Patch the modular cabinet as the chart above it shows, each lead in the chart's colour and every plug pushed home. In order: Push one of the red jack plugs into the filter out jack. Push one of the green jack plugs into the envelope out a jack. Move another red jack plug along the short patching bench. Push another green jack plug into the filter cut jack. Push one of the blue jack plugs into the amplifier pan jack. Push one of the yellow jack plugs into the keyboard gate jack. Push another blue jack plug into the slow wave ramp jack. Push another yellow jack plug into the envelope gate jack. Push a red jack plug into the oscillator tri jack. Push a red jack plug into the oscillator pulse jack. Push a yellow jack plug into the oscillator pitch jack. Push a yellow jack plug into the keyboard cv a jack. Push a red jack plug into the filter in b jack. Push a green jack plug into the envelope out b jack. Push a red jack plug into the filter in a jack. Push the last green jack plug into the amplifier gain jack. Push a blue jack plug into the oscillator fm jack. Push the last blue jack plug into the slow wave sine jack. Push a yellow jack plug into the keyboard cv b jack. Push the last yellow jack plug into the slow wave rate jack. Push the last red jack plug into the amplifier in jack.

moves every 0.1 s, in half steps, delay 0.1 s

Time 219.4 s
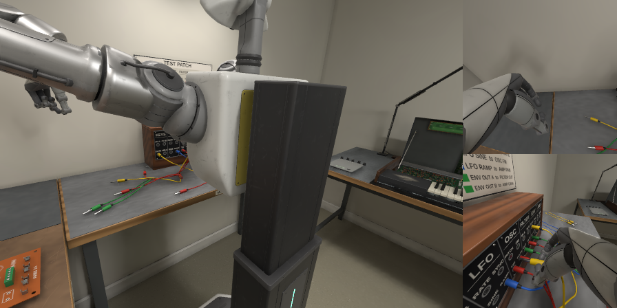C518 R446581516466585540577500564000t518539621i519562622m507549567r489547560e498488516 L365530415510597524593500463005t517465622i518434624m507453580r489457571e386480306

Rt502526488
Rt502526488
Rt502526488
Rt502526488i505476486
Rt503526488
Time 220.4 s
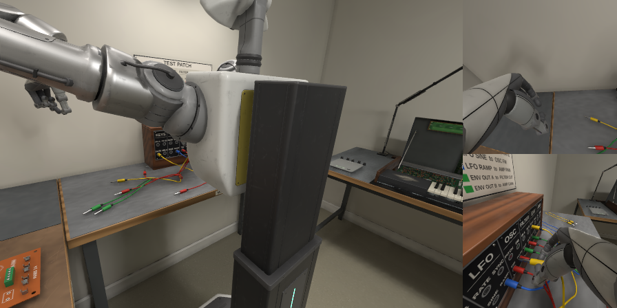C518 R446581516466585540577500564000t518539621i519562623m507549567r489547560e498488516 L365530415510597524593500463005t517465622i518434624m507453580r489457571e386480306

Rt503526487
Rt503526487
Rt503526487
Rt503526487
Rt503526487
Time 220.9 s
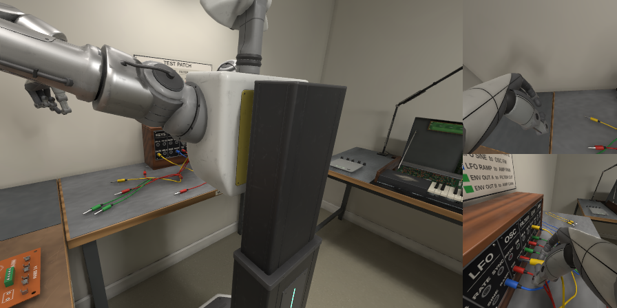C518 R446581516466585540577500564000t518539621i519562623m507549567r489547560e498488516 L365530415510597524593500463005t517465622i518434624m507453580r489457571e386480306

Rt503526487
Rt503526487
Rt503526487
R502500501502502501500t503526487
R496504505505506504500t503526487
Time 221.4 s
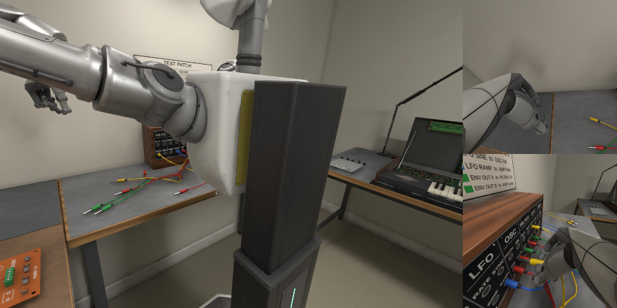C518 R446581516466585540577500564000t518539621i519562623m507549567r489547560e498488516 L365530415510597524593500463005t517465622i518434624m507453580r489457571e386480306

R491506508508510507500t503526487
R488504511508510507500t503526487
R489502512505506504500t503526487
R494500510t503526487
R496500510t503526487
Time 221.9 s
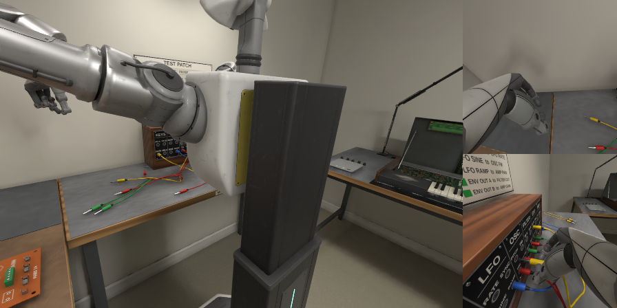C518 R443582519466582546581500559000t518539621i519562623m507549567r489547560e495491515 L364530415510597524593500463005t517465622i518434624m507453580r489457571e386480306

R498498509t503526487
R499498504t503526487
Rt503526487
Rt503526487
R503498500t503526487
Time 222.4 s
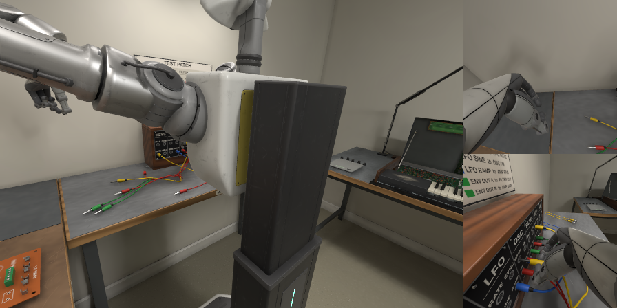C518 R442582520466582546581500559000t518539621i519562623m507549567r489547560e495491515 L365530415510597524593500463005t517465622i518434624m507453580r489457571e386480306

Rt503526487
Rt503526488
Rt503526488
R502500501t504530484i506472481
R496500507t504532482i506470479
R490498515t504532482
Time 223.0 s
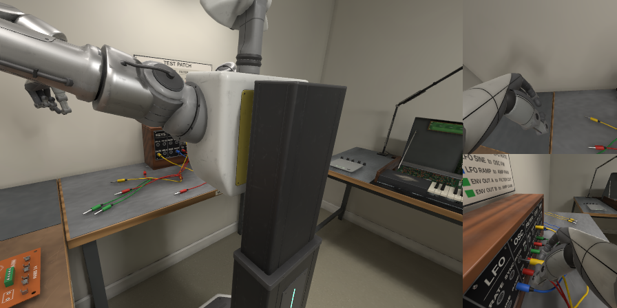C518 R441582521466582546581500559000t518540621i519562623m507549567r489547560e495491515 L365530415510597524593500463005t517465622i518434624m507453580r489457571e386480306

R487498518t504532483i507470479
R487498521t504532483
R486498522t504532483
R483498525t504532483
R483500525t504532483
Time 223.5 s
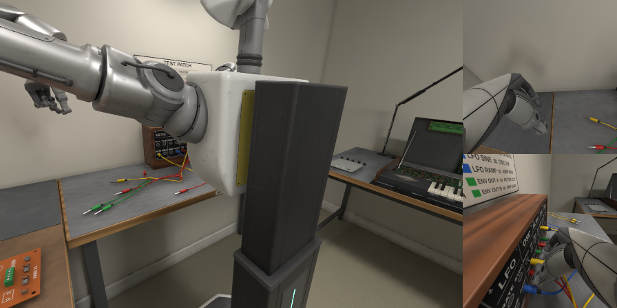C518 R438581524466582546581500559000t518540621i519562623m507549567r489547560e495492515 L365530415509597524593500463005t517465622i518434624m507453580r489457571e386480306

R487500521t504532483
Rt504532483
Rt504531484i507470478
Rt504532483
Rt504532483
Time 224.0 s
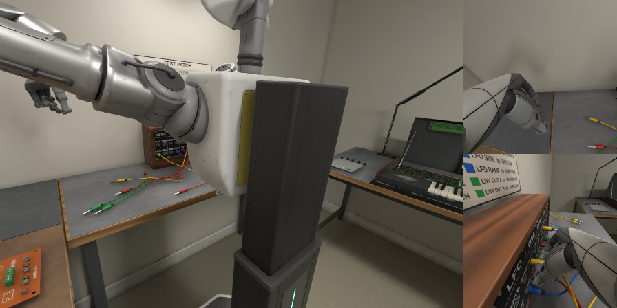C518 R437582526466582546580500559000t518540621i519562622m507549567r489547560e494492514 L365530415509597524593500463005t517465622i518434624m507453580r489457571e386479306

Rt504532484
Rt504531484
Rt504531484
Rt504532484
Rt504532484
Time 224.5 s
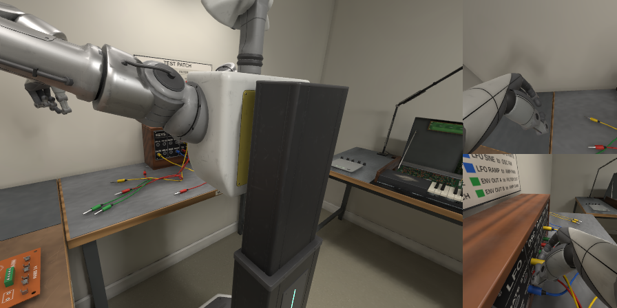C518 R437582526466582546580500559000t518540621i519562622m507549567r489547560e494492514 L365530415509597524593500463005t517465622i518434624m507453580r489457571e386479306

Rt504532484
Rt504531484
Rt504531484
Rt504532484
Rt504532484i507470479
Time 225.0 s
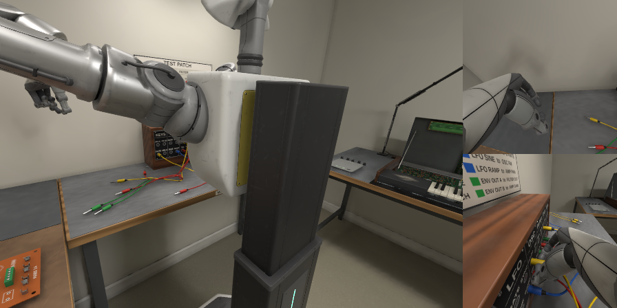C518 R437582526466582546580500559000t518540620i519562622m507549567r489547560e494492515 L365530415509597524593500463005t517465622i518434624m507453580r489457571e386479306

Rt504532484
Rt504532484
Rt504532484
Rt504532484
Rt504532484
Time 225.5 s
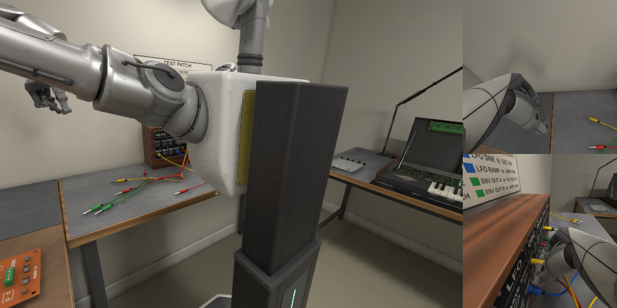C518 R437582526466582546580500559000t518540621i519562622m507549567r489547560e494492515 L365530415509597524593500463005t517465622i518434624m507453580r489457571e386479306

Rt504532484
Rt504532484
Rt504532484
Rt504532484
Rt504532484
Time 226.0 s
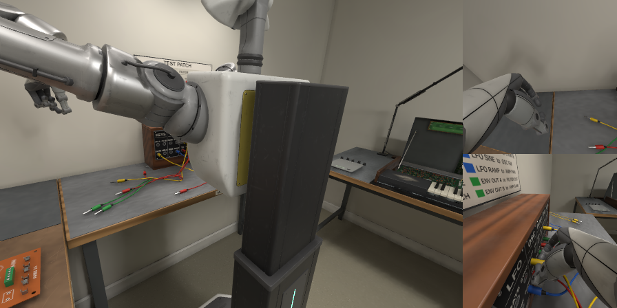C518 R437582526466582546580500559000t518540621i519562622m507549567r489547560e494492514 L365530415509597524593500463005t517465622i518434624m507453580r489457571e386479306

Rt504532484
Rt504532484
Rt504532484
Rt504532484
Rt504532484
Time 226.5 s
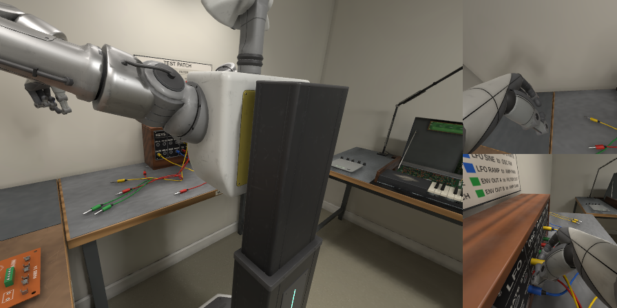C518 R437582526466582546580500559000t518540621i519562622m507549567r489547560e494492514 L365530415509597524593500463005t517465622i518434624m507453580r489457571e386479306

Rt504532484
Rt504532484
Rt504532484
Rt504532484
Rt504532484
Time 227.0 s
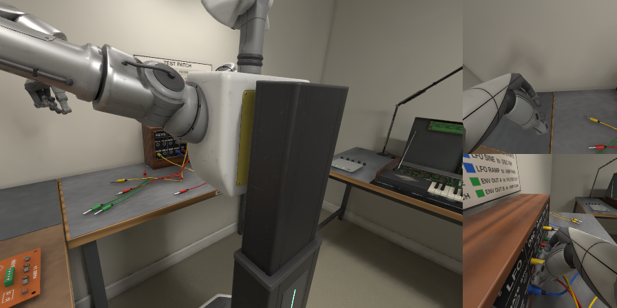C518 R437582526466582546580500559000t518540621i519562622m507549567r489547560e494492514 L365530415509597524593500463005t517465622i518434624m507453580r489457571e386479306

Rt504532484
Rt504532484
Rt504532484
Rt504532484
Rt503527487i506473483
R498498509t501512496i502488494
R503498503t500499500i500499500
R506498500i500501500
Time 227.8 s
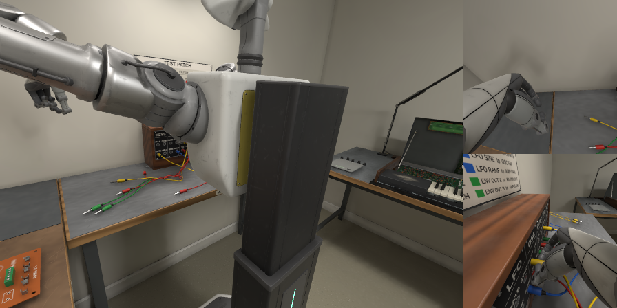C518 R437582526466582546580500559000t518539621i519562622m507549567r489547560e494492515 L365530415509597524593500463005t517465622i518434624m507453580r489457571e386479306

hold
R505492497t500501500
R508482494
R513466479
R516456464
